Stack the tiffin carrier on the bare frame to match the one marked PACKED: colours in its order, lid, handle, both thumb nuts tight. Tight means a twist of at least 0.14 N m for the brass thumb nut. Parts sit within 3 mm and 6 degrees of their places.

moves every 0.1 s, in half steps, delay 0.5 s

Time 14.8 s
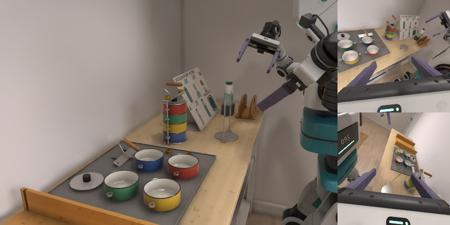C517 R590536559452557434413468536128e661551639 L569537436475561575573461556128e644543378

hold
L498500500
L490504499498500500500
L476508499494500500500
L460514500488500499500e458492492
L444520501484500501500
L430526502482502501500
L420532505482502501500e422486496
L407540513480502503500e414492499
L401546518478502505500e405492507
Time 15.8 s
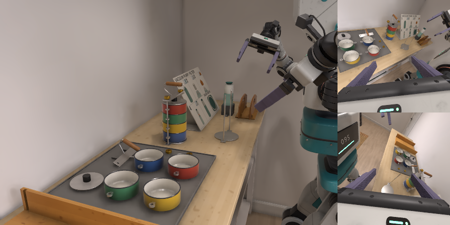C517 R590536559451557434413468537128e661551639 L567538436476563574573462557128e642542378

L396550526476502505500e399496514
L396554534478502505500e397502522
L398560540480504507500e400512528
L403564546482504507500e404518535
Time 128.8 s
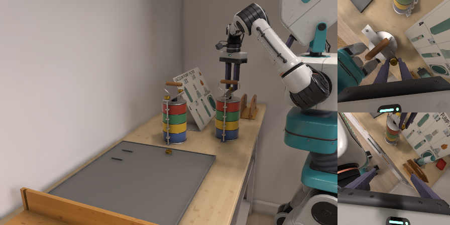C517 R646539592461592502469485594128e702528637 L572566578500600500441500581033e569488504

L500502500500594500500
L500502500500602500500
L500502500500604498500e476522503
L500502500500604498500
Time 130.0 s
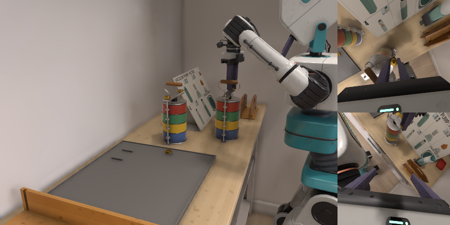C517 R646539592461592502469485594128e702528637 L572566578500600500583500556024e557499504

L500504500500602498500
L500504500500604500500
L500504500500604500500
L500504500498604500500e494516506
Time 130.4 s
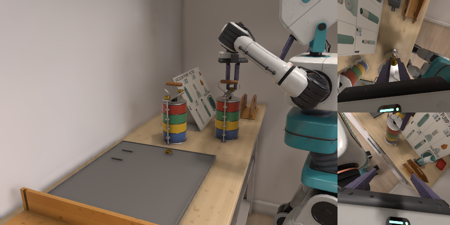C517 R646539592461592502469485594128e702528637 L572566578500600500598500480024e554504505

L500504500498604500500
L500506500500602500500
L500506500500602500500
L500506500498604500500
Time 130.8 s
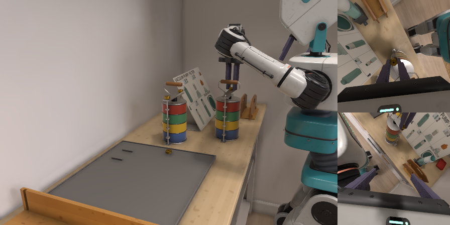C517 R646539592461592502469485594128e702528637 L572566578500600500563500422024e552508506

L500506500498604500500
L500506500500604500500
L500506500500580500500
L500506500500540500500
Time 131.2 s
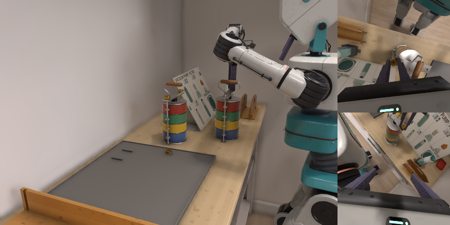C517 R646539592461592502469485594128e703528637 L572566578500600500480500402024e550513507

hold
hold
L500506500498546500500
L500506500498586500500e500508504
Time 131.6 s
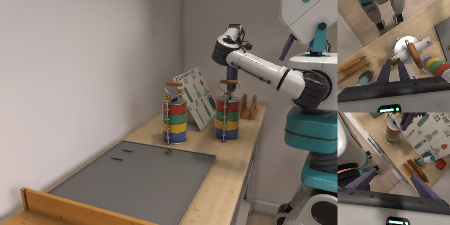C517 R646539592461592502469485594128e703528637 L572566578500600500421500439024e549516509

L500504500500564500500
L500504498500524500500
hold
hold
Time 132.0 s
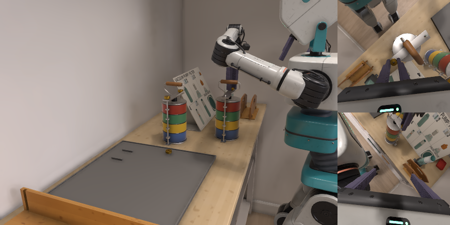C517 R646539592461592502469485594128e703528637 L572567578500600500411500454025e549517509

L500500500498498500512
L500498500
L500496500
hold
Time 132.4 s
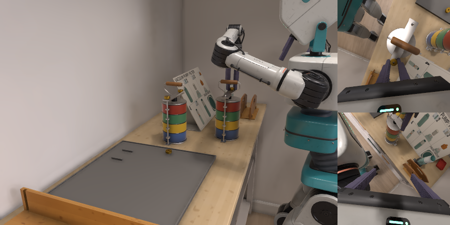C517 R646539592461592502469485594128e702528637 L572567578500600500402500482024e548518509

hold
L500500498500500500500
hold
hold
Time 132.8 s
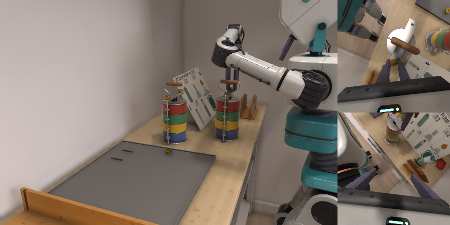C517 R645539592461592502469485594128e702528637 L572567578500600500402500482024e549518509

hold
hold
L500478502
L500452500e516464497
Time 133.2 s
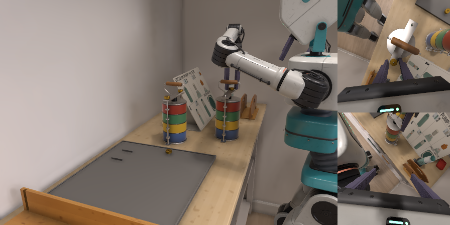C517 R645539592461592502469485594128e702528637 L572566578500600500402500481036e549517509

L500424498500498500500e528442496
L498410494500494500500e530442494
L489422479500482500500e519446477
L480444463500470500500e504452460
L474466456500464500500e495460448
L474484456500464500500e491470447
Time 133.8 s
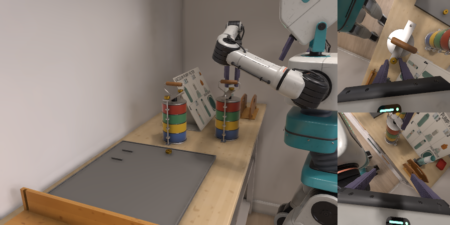C517 R645539592461592502469485594128e702528637 L572561578500600500402500481036e550514509

L474496456500464500500
L474500456500464500500
L474500456500464500500
L475500454500464500500
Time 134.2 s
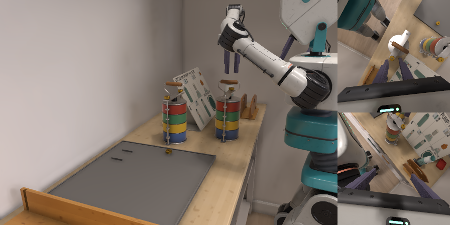C517 R646539592461592502469485594128e702528637 L569544572500600500406500465036e554500501

L475502454498464500500
L472504456498464500500
L470506456500464500500e491496451
L470508456500464500500
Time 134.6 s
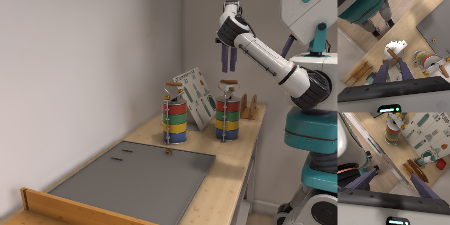C517 R645539592461592502469485594128e702528637 L564543563500600501420500441036e550497490

L471512454500464500500
L468516456500464500500
L464520456498464500500
L462522456498464498500
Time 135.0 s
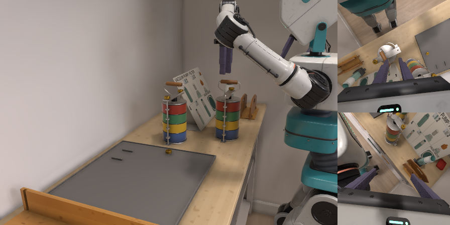C517 R646539592461592502469485594128e702528637 L558543554500600500436500423036e547498483

L461528454500464500500
L461534454500464500503e493512450
L458536456500464500500
L456536455500464500500
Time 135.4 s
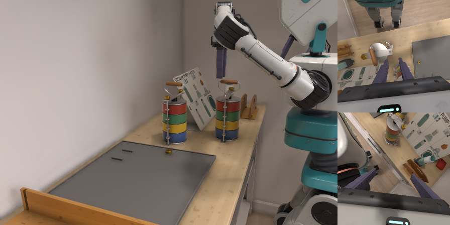C517 R646539592461592502469485594128e702528637 L551546543500600501464501407036e544499469

L456540455498464500500
L456540455498464500500
L456540455500464500500
L456540455500464500500
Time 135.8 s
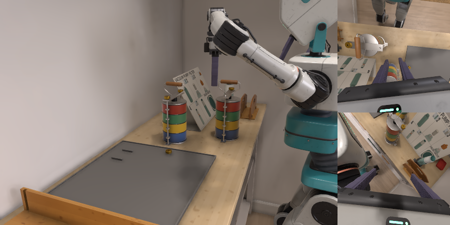C517 R645539592461592502469485594128e702528637 L542553533500600501491501400036e542502457

L454542457500464500503e502520462
L448546459500464500500
L442554467500464502500
L435566474498464500500
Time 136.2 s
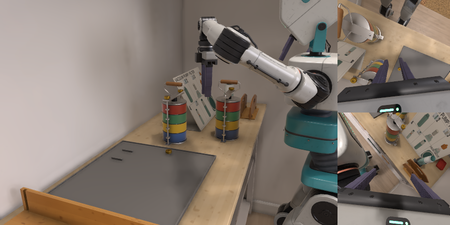C517 R645539592461592502469485594128e702528637 L532562523500600500519500402039e541509448

L431572486498468500500
L428576496500474502503
L432578504500480502500
L437578510500484502500e482522533
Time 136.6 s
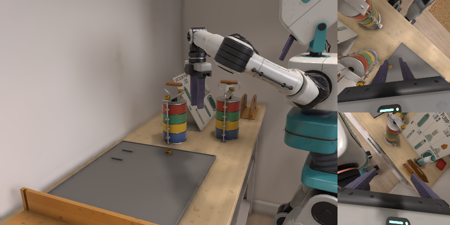C517 R646539592461592502469485594128e702528637 L521572513501600501546501411042e541514440

L451580515500488502500e484522533
L465578518502492502500e484528531
L481564515e489524521
L491544512
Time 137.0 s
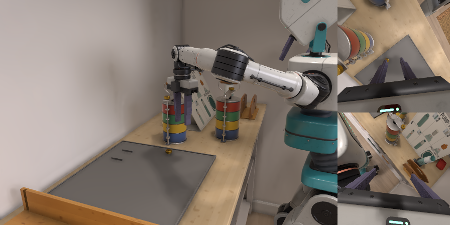C517 R645539592461592502469485594128e702528637 L508586511501600500563500422045e538519442

L498522506
hold
L500500500500500500500
L500498500
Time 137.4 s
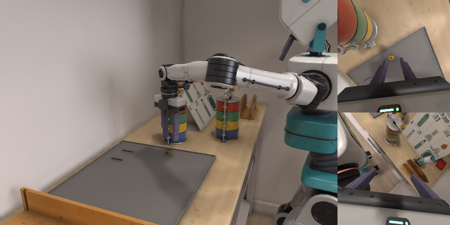C517 R645539592461592502469485594128e702528637 L497605514501600500571499429045e534526450

L500500500
L498510500
L498522500
L498528500
